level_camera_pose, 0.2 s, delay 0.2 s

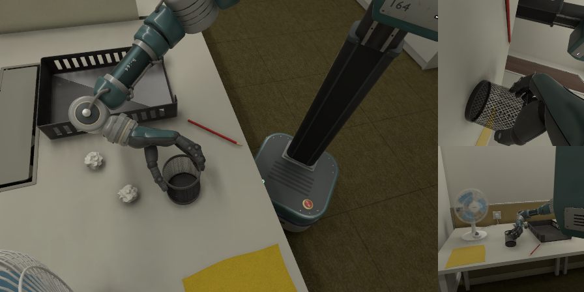R -48 547 267, 50 47 -73, 83 -1 56, 73, tips 16 5 125, 21 92 126, 4 93 126, -13 92 122, -28 91 108. Camera 614, 6 84 54, 100 -7 0
R488637317550547427583499556073t500500500i500500500m500500500r500500500l500500500

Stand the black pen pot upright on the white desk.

R497634311550547427583499556058t501519499i500489501m500494500r501496500
